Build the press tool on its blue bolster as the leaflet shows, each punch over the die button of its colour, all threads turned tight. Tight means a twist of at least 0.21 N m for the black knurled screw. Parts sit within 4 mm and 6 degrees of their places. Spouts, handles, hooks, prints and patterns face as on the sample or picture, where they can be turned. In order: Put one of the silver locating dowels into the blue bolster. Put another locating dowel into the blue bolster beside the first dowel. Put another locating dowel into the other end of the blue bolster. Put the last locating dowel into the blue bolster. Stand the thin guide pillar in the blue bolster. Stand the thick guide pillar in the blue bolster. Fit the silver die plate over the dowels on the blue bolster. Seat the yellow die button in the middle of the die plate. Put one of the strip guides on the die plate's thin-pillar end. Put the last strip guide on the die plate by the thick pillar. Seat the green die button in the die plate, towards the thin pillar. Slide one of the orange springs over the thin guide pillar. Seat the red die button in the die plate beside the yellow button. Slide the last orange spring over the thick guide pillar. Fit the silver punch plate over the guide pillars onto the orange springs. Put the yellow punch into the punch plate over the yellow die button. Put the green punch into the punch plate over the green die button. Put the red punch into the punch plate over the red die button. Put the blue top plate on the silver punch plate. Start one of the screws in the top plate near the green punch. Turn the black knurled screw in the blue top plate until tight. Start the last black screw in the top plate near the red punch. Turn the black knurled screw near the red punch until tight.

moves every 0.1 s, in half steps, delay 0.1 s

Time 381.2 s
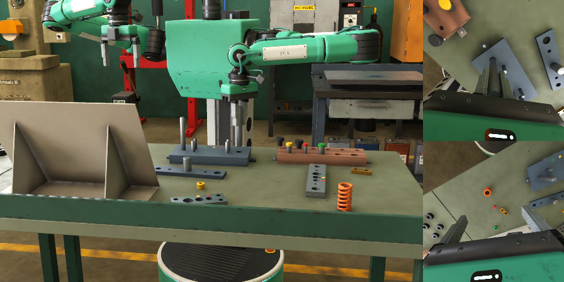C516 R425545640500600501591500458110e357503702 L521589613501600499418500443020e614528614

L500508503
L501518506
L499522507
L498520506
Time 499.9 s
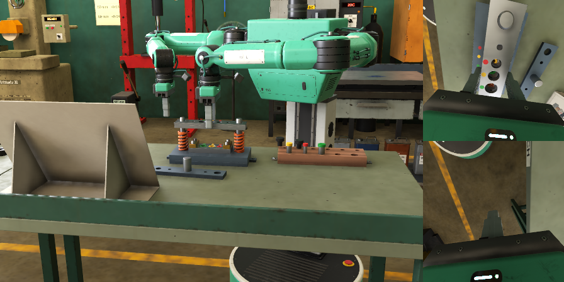C516 R455599694501600500483500401000e439535785 L499591618500600500483500402048e583530578

L503506502e496506502
L504498501e496502502
Le500500500
hold
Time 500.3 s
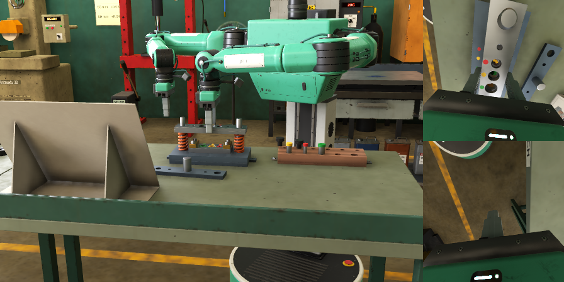C516 R455599694501600500483500401000e439535785 L499594618501600500483500401048e583531578

hold
L504494501
L504500501499500502510
L504500501499500502508
hold
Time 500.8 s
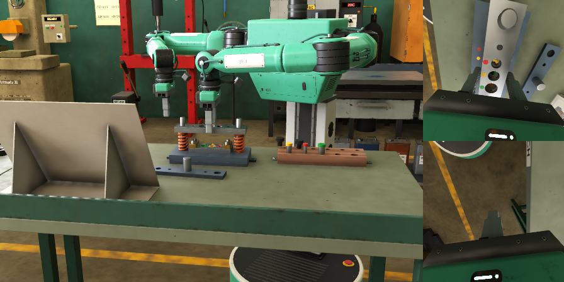C516 R455599694501600500483500401000e439535785 L499594618500600500483500401058e583531578

hold
hold
L502498501
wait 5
L501498498
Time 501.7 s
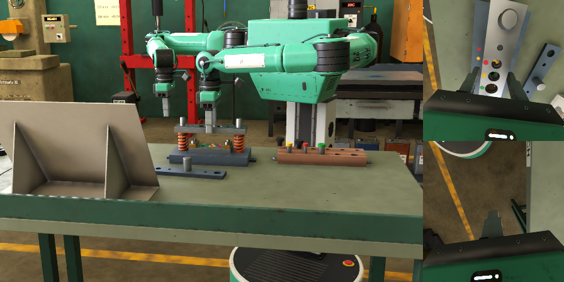C516 R455599694501600500483500401000e439535785 L499594618500600499483499401056e583531578

hold
hold
hold
L504486501
L507470501
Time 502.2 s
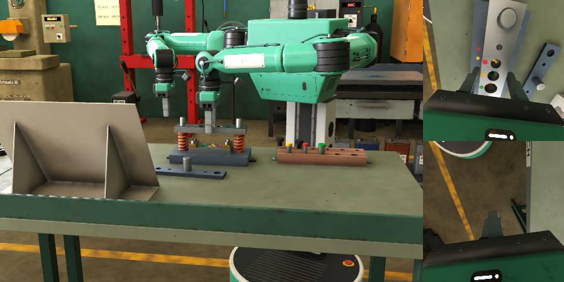C516 R455599694501600500483500401000e439535785 L499594618500600499483499402056e583531578

L525454497
L549446495
L577450489e564470474
L597464487500500500478e583476469
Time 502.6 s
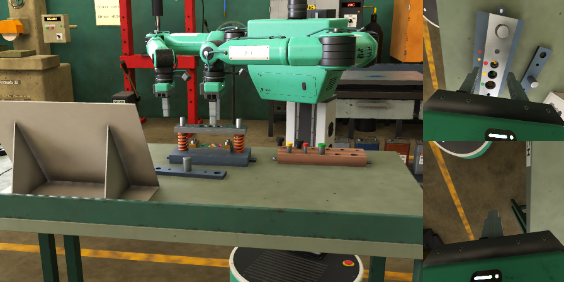C516 R455599694501600500483500401000e439535785 L504586617500600499483499401056e588527575

L608480486e593490469
L611498485e598500473
L609518484
L606534484
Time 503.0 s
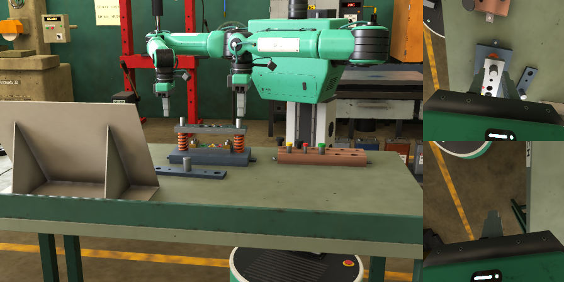C516 R455599694501600500483500401000e439535785 L526581614499600499483499401034e608524569

L604544485
L600548487
L591544488
L577540489e579518503
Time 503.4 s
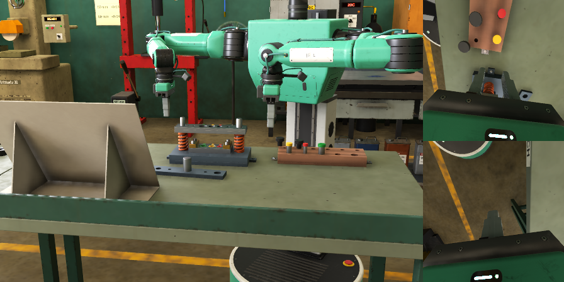C516 R455599694501600500483500401000e439535785 L549590610500600499483499401034e631530566

L548534494
L522526497
L508514499
L503504500
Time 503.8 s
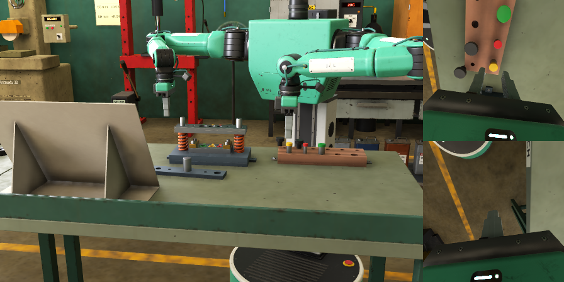C516 R456599694501600500483500401000e439535785 L560598609500600500483500402034e643533567

hold
hold
L503508502
L506518502500498500500
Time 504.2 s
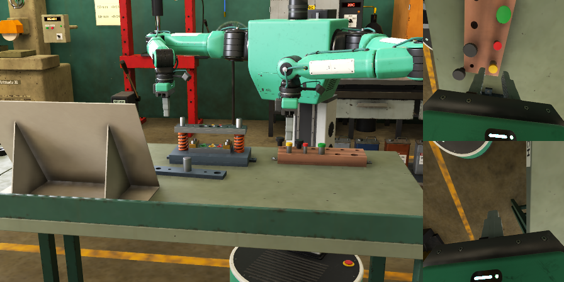C516 R455599694501600500483500401000e439535785 L560599609500600500483500401034e643534567

L506522502
L504520501
L502510501
L502502501
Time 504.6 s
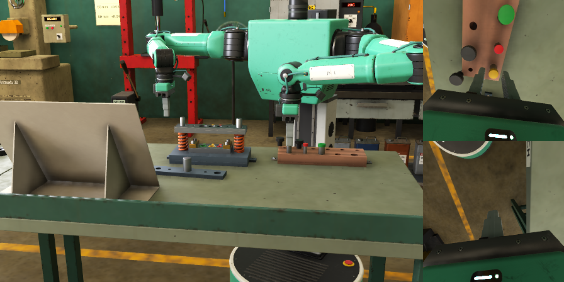C516 R455599694501600500483500401000e439535785 L561603609500600500484500401034e643536567

hold
L503498500500500500466
hold
hold
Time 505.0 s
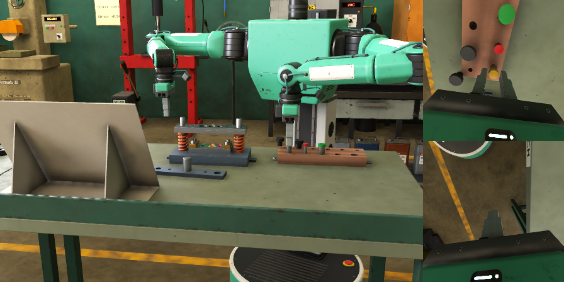C516 R455599694501600500483500401000e439535785 L561604609500600500484500401019e643537567

hold
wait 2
L503486502
L502468501
L499448502
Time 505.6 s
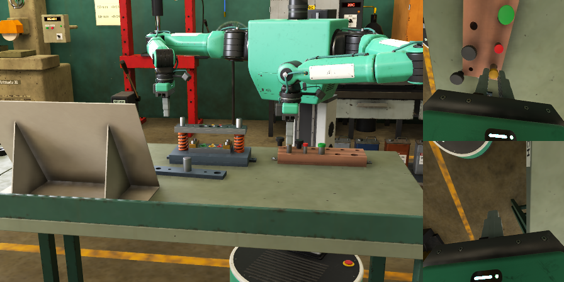C516 R455599694501600500483500401000e439535785 L561602609500600500484500401019e643536567

L492434504
L468430508e461458498
L444434510e440458496
L425434512e420464498
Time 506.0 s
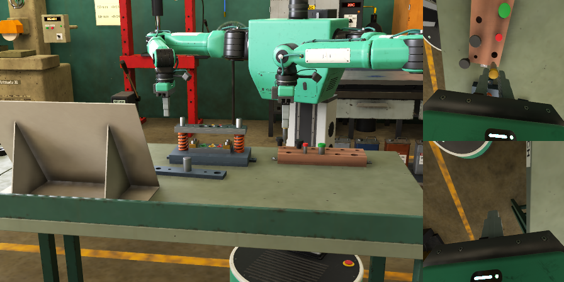C516 R456598694501600500483500401000e439535785 L555588610500600500484500401019e639529566

L416434513502500501500e412464505
L415432515
L415434515
L409448515
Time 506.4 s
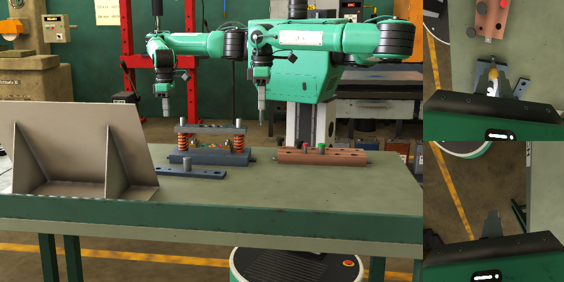C516 R455599694501600500483500401000e439535785 L536573612500600500484500401019e621520567

L402466515
L398488514
L399506515e404502531
L410518514e417506531
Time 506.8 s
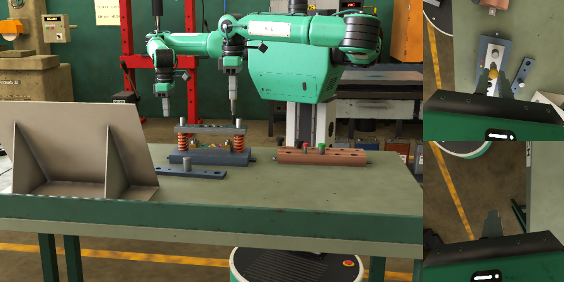C516 R455599694501600500483500401000e439535785 L514568616501600500484501401019e600517572

L429522510e432510528
L458526505
L483524502
L497514500
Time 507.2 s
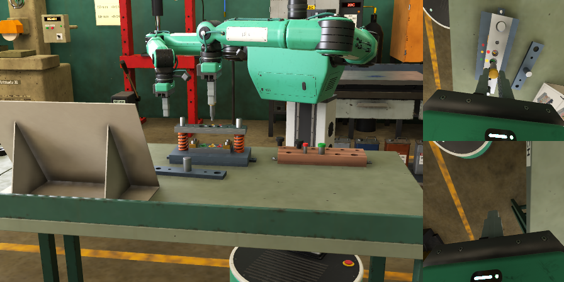C516 R455599694501600500483500401000e439535785 L500573618500600500484500401019e585518578

hold
hold
hold
L504510501
L504522501499502502500
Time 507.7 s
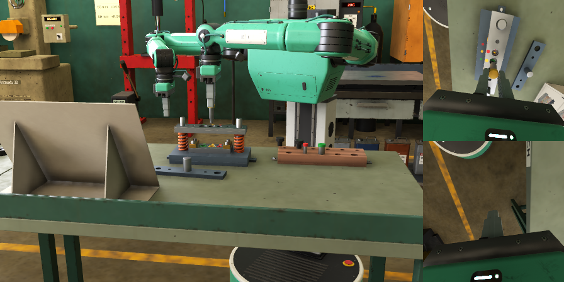C516 R455599694501600500483500401000e439535785 L499574618500600500484500401019e584519578

L503528500
L503530500
L504534501
L504534501
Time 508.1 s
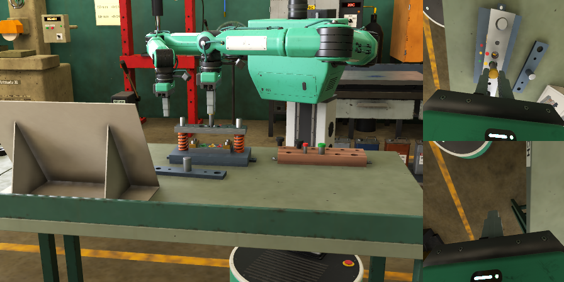C516 R455599694501600500483500401000e439535785 L500581618499600500483500401019e584523578

L504532501
L503530500e497512500
L503524500
L503518500
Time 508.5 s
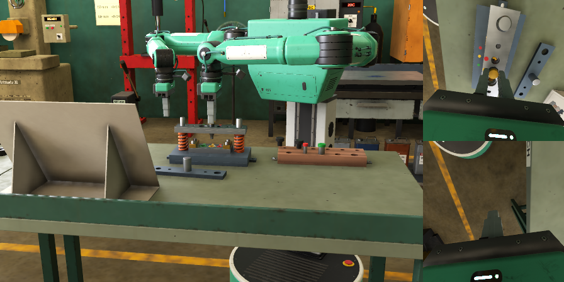C516 R455599694501600500483500401000e439535785 L500588618499600500483500401019e584527577

L503510500
hold
hold
L503504500497500500510
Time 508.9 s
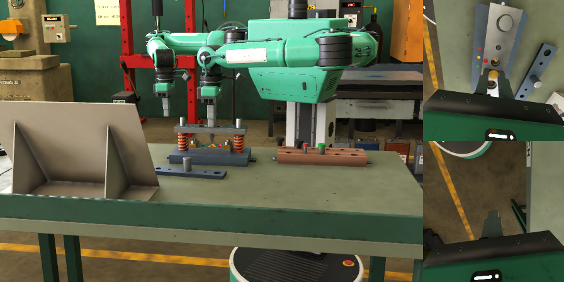C516 R455599694501600500483500401000e439535785 L500591618499600500483500401019e584528577

hold
hold
hold
hold
hold
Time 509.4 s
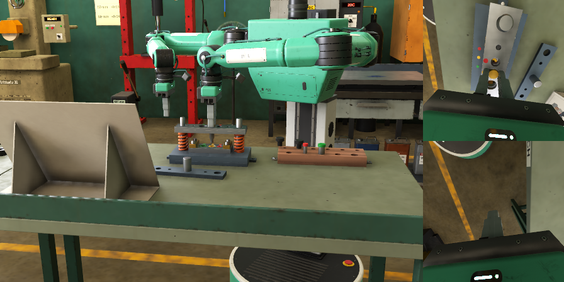C516 R455599694501600500483500401000e439535785 L500591618499600499483499402019e584528577

L503504505500500500500
hold
hold
hold
L508492503
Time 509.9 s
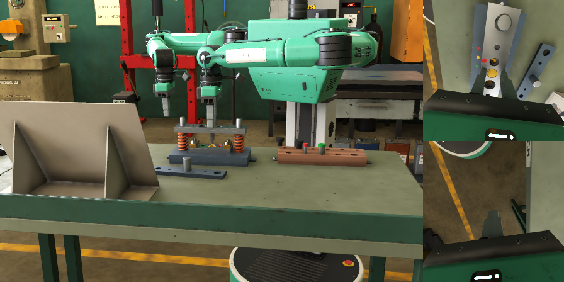C516 R455599694501600500483500401000e439535785 L500591617499600499483499401028e584528577

L513478503
L534462496
L560458491500500500509
L584462490
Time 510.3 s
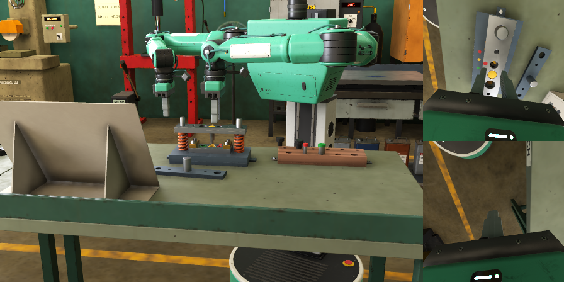C516 R455599694501600500483500401000e439535785 L505585617499600499483499401029e587525576

L600470487e583482471
L606486484e592486473
L608500486
L608512486501500498500
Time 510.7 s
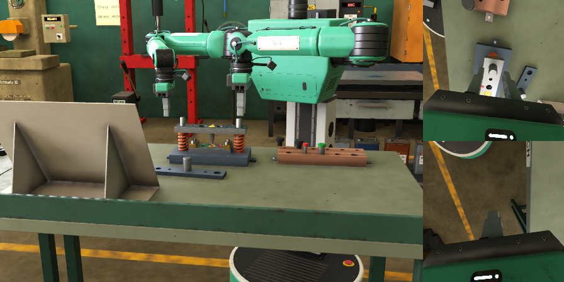C516 R455599694501600500483500401000e439535785 L526581614499600499483499401038e606522570

L606522484
L606528484
L606528484e606516497
L605526486e612512504
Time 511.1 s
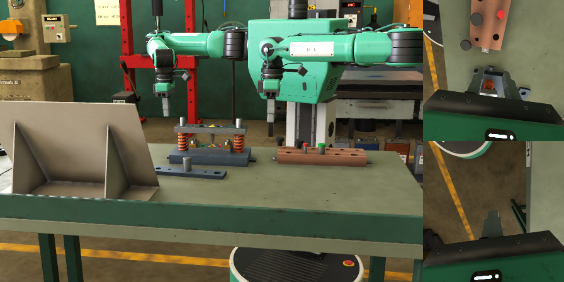C516 R455599694501600500483500401000e439535785 L549585610499600499483499401038e628525566

L605526486501500498500e613514512
L605528486
L604528485
L591526488
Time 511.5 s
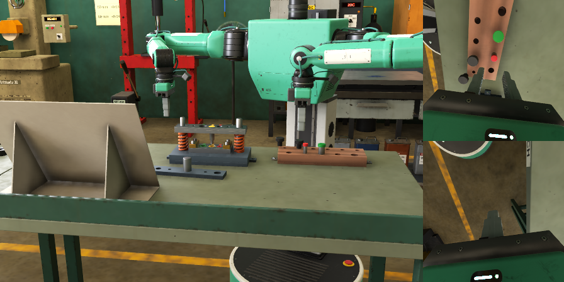C516 R455599694501600500483500401000e439535785 L572592607500600500483500401038e654528569

L571522490
L545522495
L522522497
L506514499
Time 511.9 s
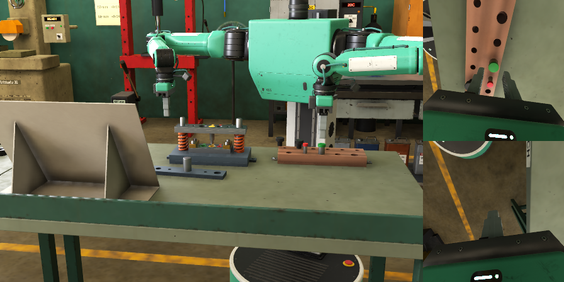C516 R456599694501600500483500401000e439535785 L585597605500600500483500401038e673533575

L502504501
hold
L502498501
hold
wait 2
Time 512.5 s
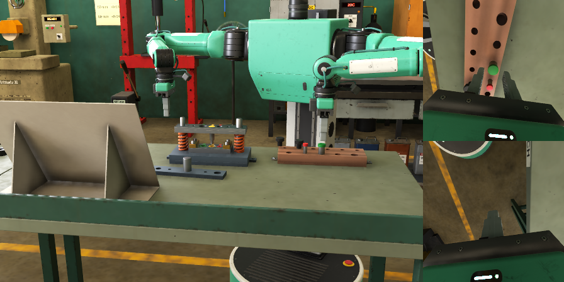C516 R455599694501600500483500401000e439535785 L586598605500600500483500401038e674533576

L499500502
hold
hold
hold
L502508501
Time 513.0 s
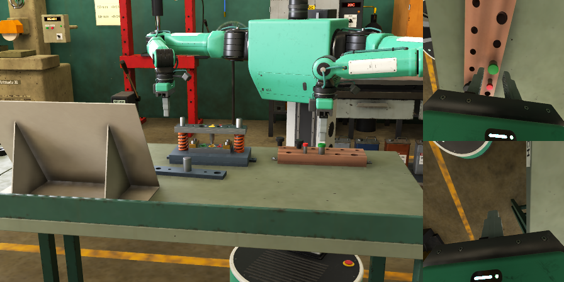C516 R455599694501600500483500401000e439535785 L585598605500600500483500401038e673534575

L502518501
L502522501
L503520502498500499500
L503512502
